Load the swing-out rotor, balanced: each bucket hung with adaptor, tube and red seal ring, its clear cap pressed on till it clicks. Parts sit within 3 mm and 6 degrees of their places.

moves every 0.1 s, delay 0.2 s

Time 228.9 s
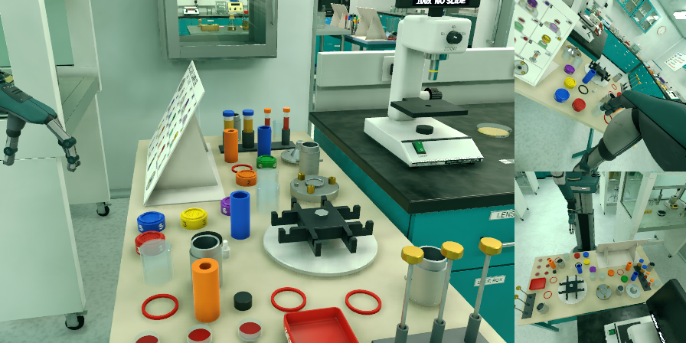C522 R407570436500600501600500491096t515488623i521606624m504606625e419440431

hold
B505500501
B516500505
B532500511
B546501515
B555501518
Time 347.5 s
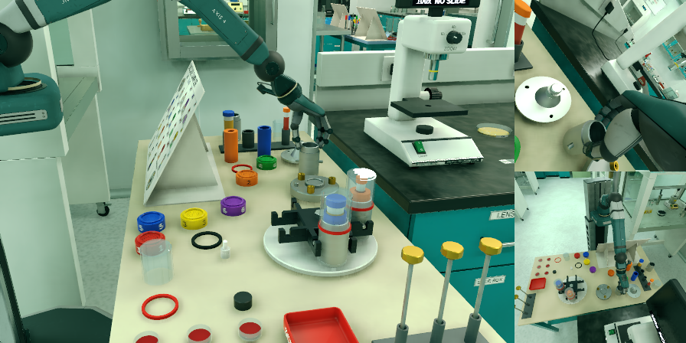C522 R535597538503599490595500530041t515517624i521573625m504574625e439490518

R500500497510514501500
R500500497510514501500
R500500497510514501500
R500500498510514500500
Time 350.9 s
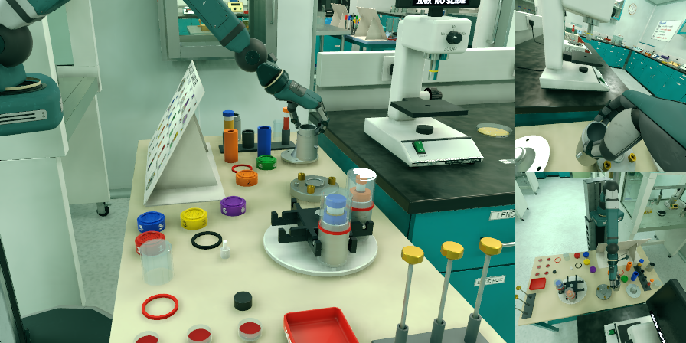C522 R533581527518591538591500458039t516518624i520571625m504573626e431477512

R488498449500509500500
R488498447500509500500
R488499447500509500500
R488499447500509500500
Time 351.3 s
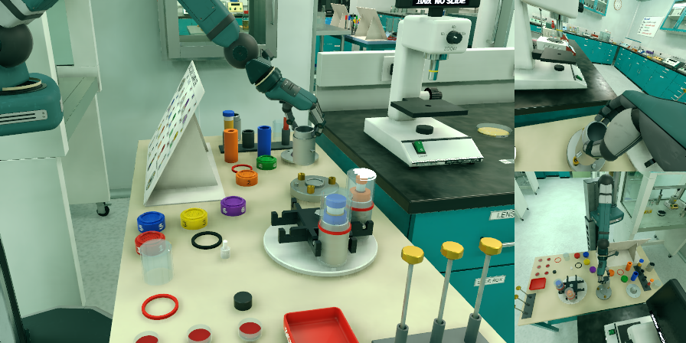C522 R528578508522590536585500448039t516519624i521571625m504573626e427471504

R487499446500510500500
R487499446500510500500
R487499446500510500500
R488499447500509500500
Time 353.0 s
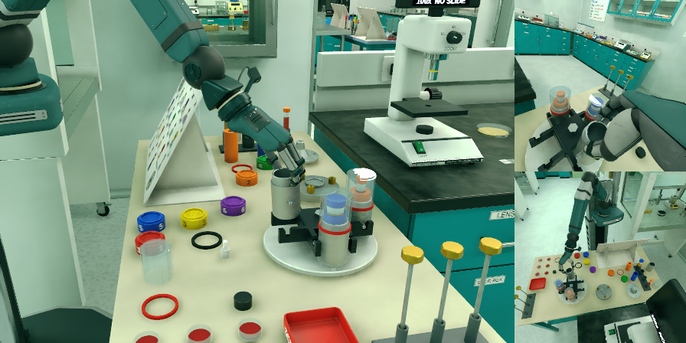C522 R514579444535590525558500419039t515518624i521571625m504574625e420470479

R501504499498496505500
R501507499498496504500
R500509500499498502500
R500512500
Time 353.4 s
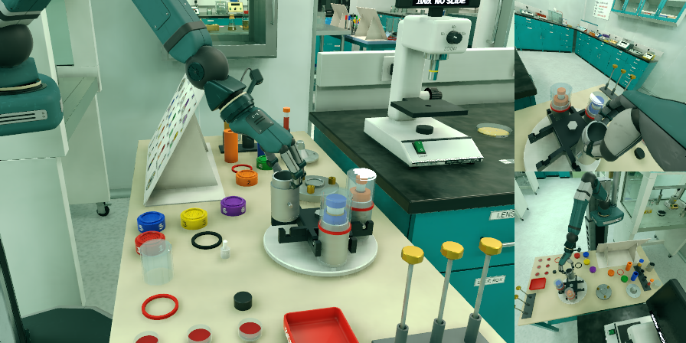C522 R514580444530592525561502421039t515518624i521571625m504574625e421471479

R500514500
R500516500
R499517500
R499515500
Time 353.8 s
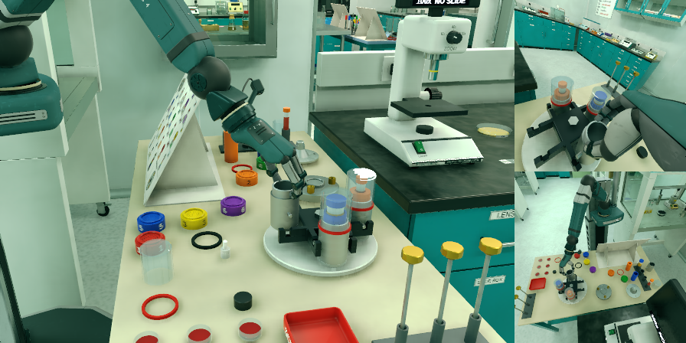C522 R514586444529593525562502421039t515518624i521571625m504574625e423474478

R499513500
R500510500
R500508500
R500506500
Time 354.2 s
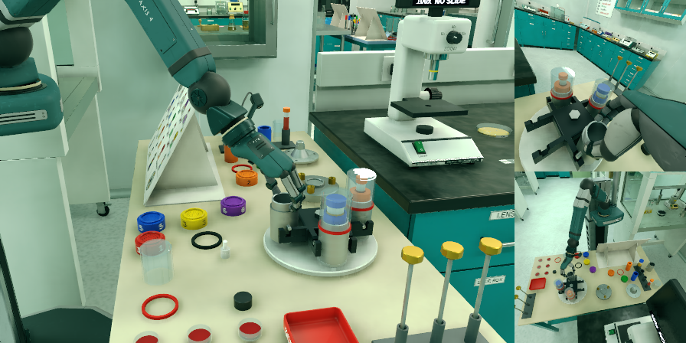C522 R514592444529593525562502421039t515518624i521571625m504574625e426477476

R500504500
hold
R500500501
hold
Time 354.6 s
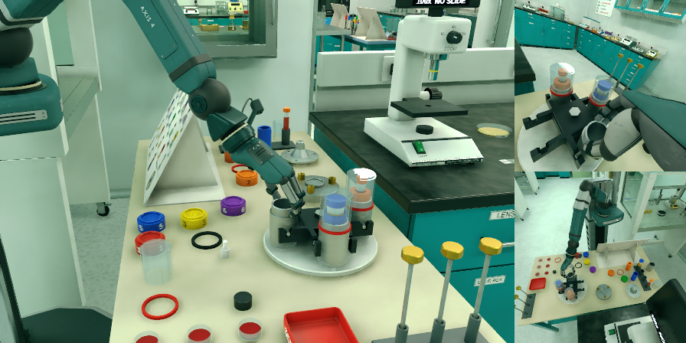C522 R514594444529593525561502421039t517518624i521571625m504573625e427479476

hold
R500501501t500509498i500495499m500496499
Rt500501500i500500501m500499500
Rt500498500i500502500m500502500
R500499501t500496500i500504500m500505500
R500492503500499501500t499491500i500512500m500511500
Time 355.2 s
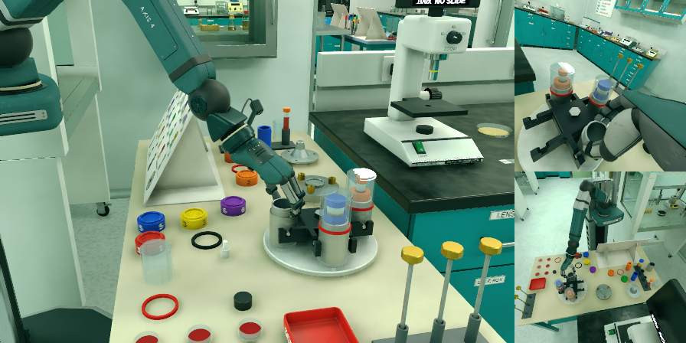C522 R514594444529593524561502421041t517517624i521572625m504573625e427479476

R499484506500498501500t498488500i500513500m500512500
R497477518499496501500t499493500m500508500
R494477532499493501500t499498500
R492481545498490502500
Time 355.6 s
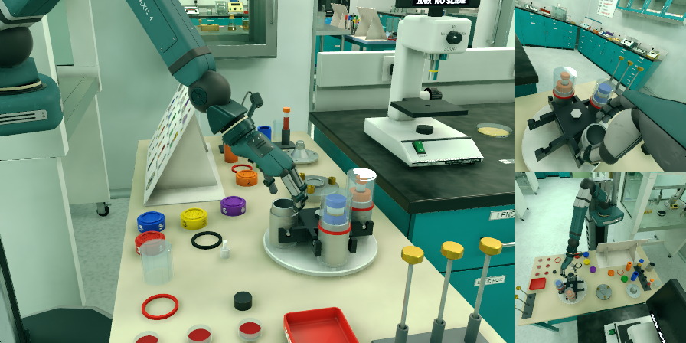C522 R514590446527593525563502422062t516507624i521584625m504585625e425477477

R490487552497488503500
R490491556497486503500
R490492557497486503500
R490491558498486502500
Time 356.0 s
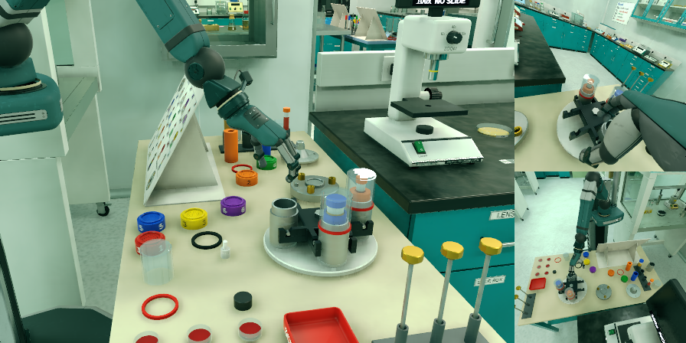C522 R510583464521594525574501432064t515507624i521586625m504586625e421468485

R490491558498486502500
R490492558498485502500
R491493558497485502500
R490494559497484502500
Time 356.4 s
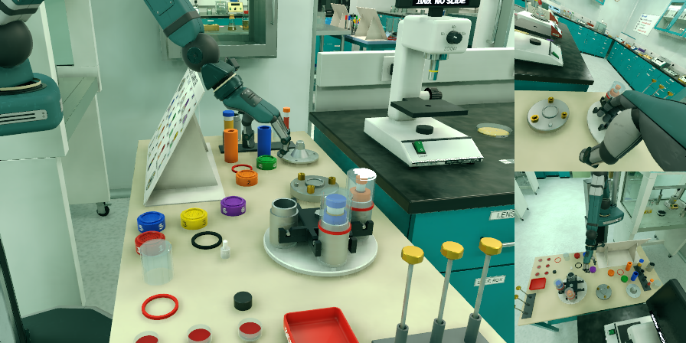C522 R505579487514596524586501448064t515507624i521586625m504586625e417462495

R490496559497484502500
R490498559497484502500
R489500560497484502500
R489500560497484502500
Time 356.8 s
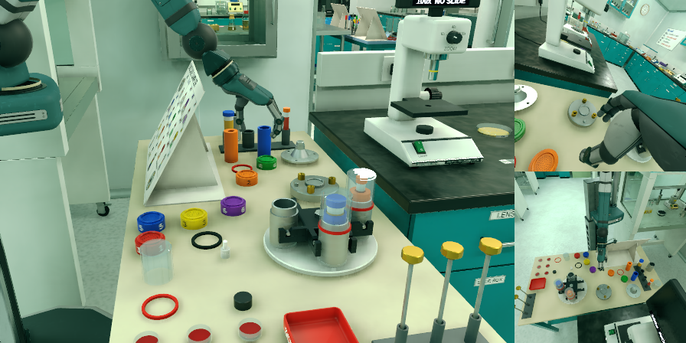C522 R500577512505598521596501472064t515507624i521586625m504586625e413459506

R489499560497484501500
R489499560497484501500
R489499560497484501500
R489500560497483501500
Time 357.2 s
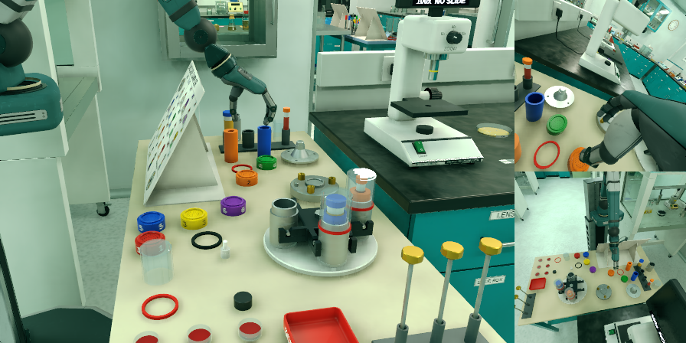C522 R496577533499598518600502492064t515507624i521586625m504586625e412458512

R488500560497483500500
R488499559497484500500
R488500559497484500500
R488500559497484500500
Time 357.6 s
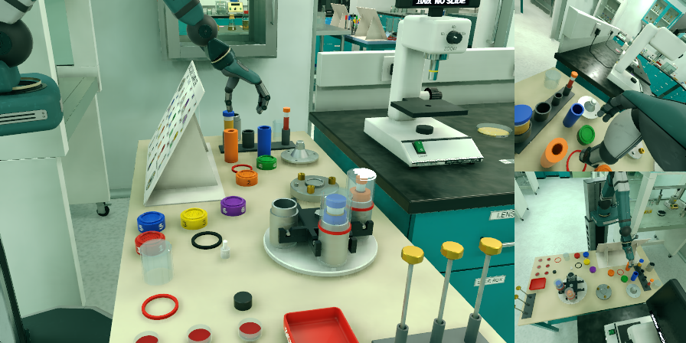C522 R491577556495599512599503516064t515507624i521586625m504586625e411459521

R488500560497484500500
R487499559498485500500
R487500559498485500500
R487502558497485500500
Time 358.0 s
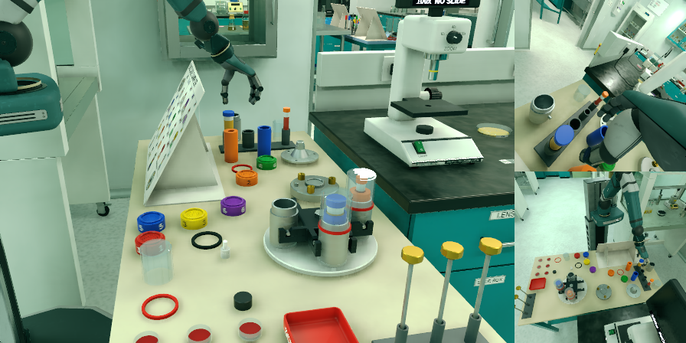C522 R487577579492600505592505538064t515507624i521586625m504586625e410461530

R488507556497486499500
R490518546498489499500
R492528534499492499500
R495529520
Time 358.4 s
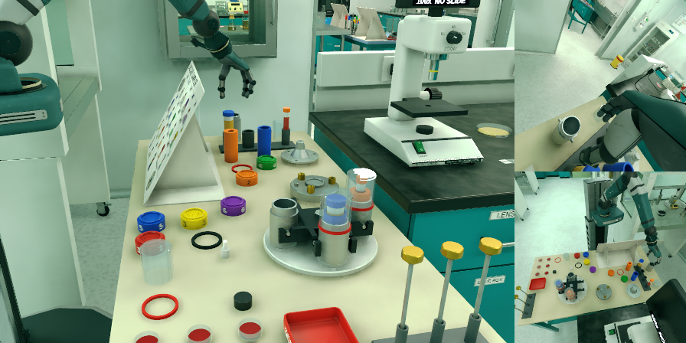C522 R482579602492600499583507556064t515507624i521586625m504586625e411467541

R497523509
R499513502
R499505500500500500500
hold
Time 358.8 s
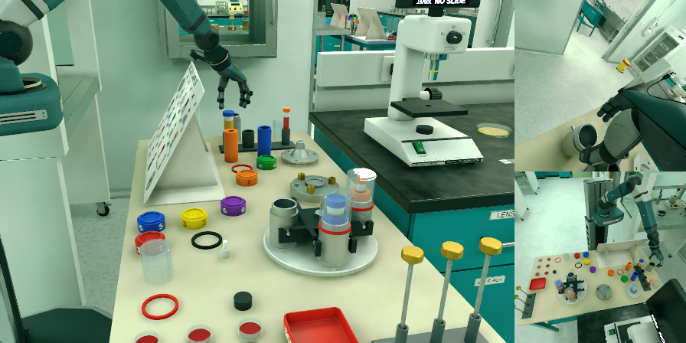C522 R480590609492600498579507560064t515507624i521586625m504586625e414475548

hold
R500504499
R501508499
R501512499
R500512499t500506500i500494500m500495500
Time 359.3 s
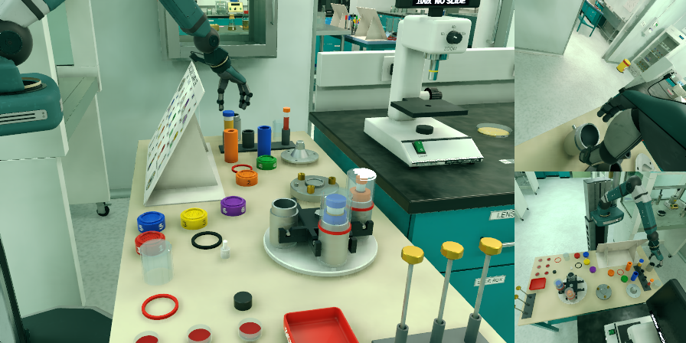C522 R480591609492600498579507560064t515507624i521586625m504586625e415475549

R500510499
R500508500i500494500m500495500
R500506500t500504500i500495500m500495500
R500504500t500504500i500495500m500495500
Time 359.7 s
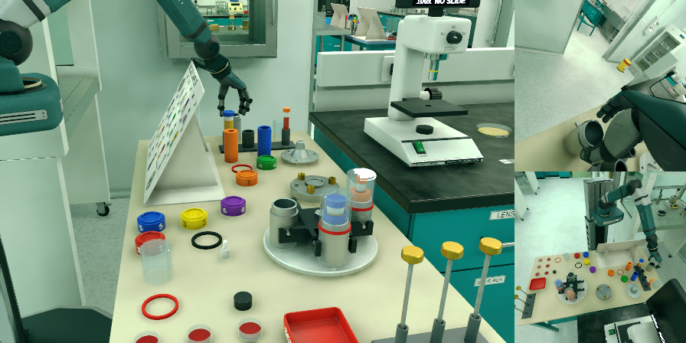C522 R480596609492600498579507560056t515511624i521582625m504583625e416478550

Rt500504500i500495500m500495500
Rt500504500i500496500m500495500
Rt500504500i500496500m500496500
Rt500504500i500501500m500496500
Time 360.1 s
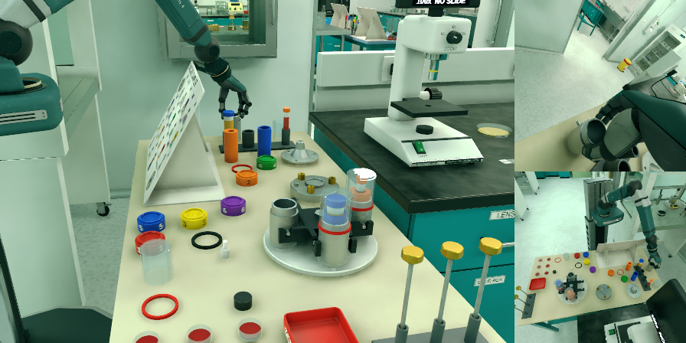C522 R480597609492600498579507560046t516515624i521576625m504577625e417479550

Ri500498500m500499500
Rt500510498i500494499m500498499
Rt501517497i499488498m500495499
Rt501518497
R500498500t501518496i499487497m500492498
R500491500t501518496
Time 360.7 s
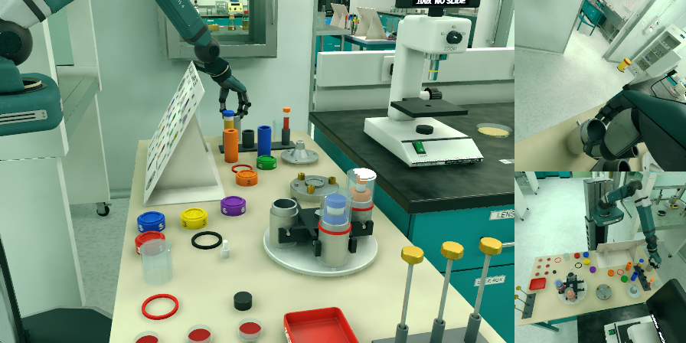C522 R480597609492600498579507560040t516519624i521574625m504575625e417479550

R500482500
R501467498
R503456495500501500500
R508453487500503500500
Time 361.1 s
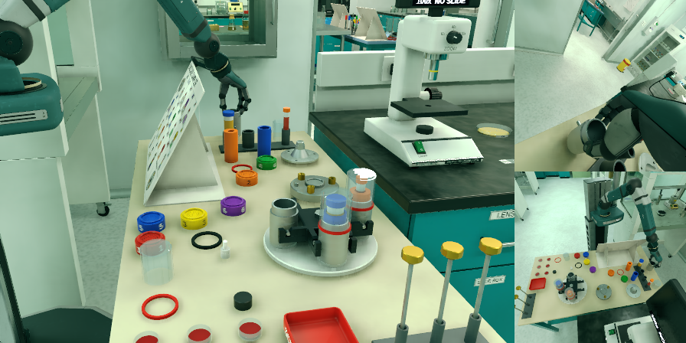C522 R480593609492600498579507560040t516519624i521574625m503574625e416477549

R513457477500505500500
R517461470500506500500
R520465466500507500500
R522474463500508500500
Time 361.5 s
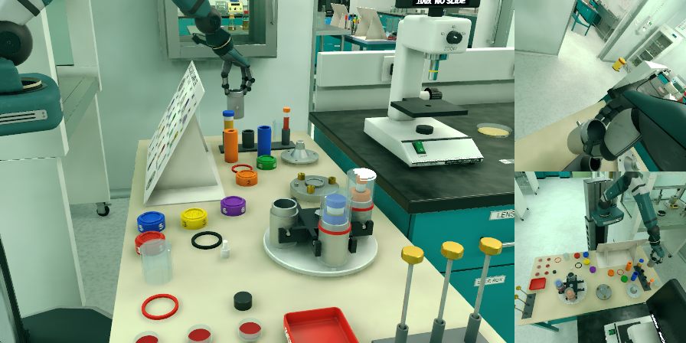C522 R485573600493600499583507555040t516519624i521573625m503574625e410466540

R525484459500509500500
R527495456500509500500
R527504454499509500500
R527508453499510500500
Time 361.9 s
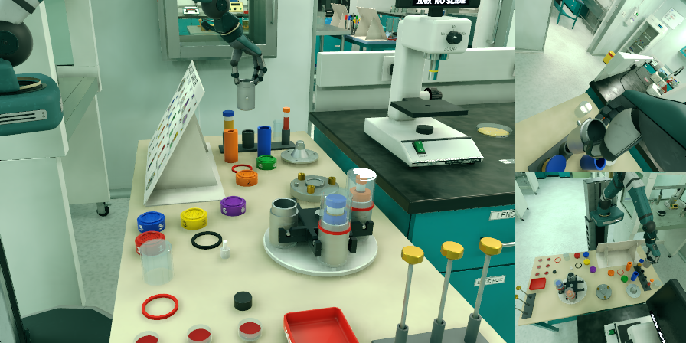C522 R493565587493600500589506546040t516519624i521573625m503574625e410462534

R527508453500510500500
R527508453500510500500
R527510453500509500500
R526515455500509500500
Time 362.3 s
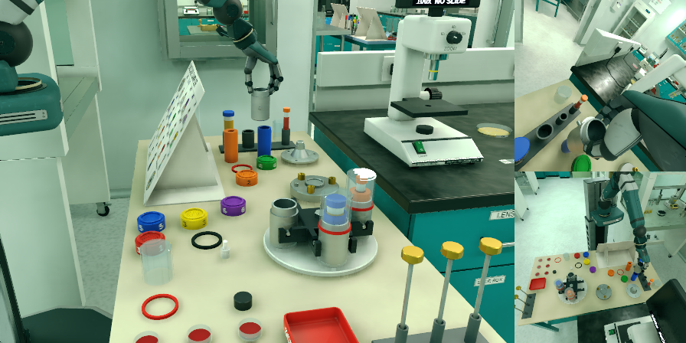C522 R504569568492600501594507533040t516519624i521573625m503574625e414464528

R525520457500508500500
R523527459500507500500
R521532462500507499500
R519535465500506499500
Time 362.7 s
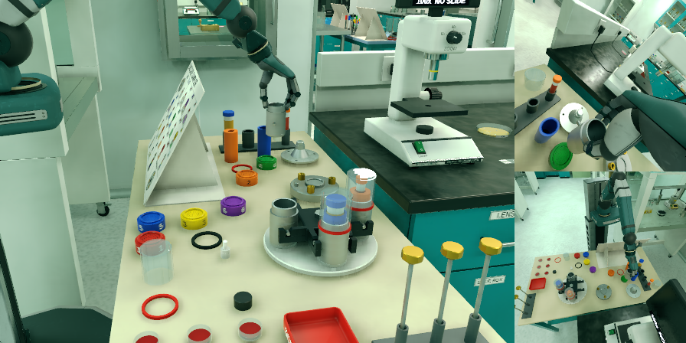C522 R514576551492600502597507521040t516519624i521573625m503574625e422468522

R517535469500506500500
R513529476500504500500t500518496i500488498m501493498
R509519484500503499500
R504509492
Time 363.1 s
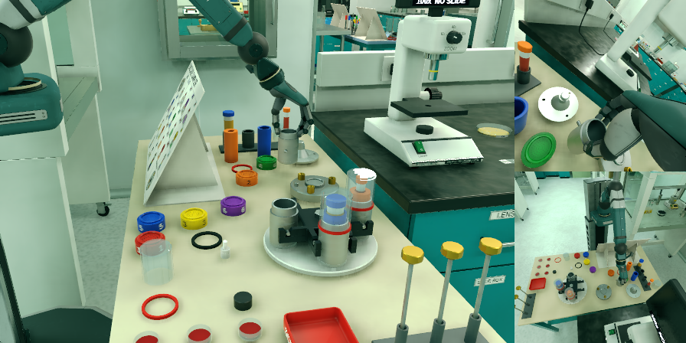C522 R522590537492600503599508512040t516519624i521573625m503574625e431478518

hold
hold
hold
R500501499
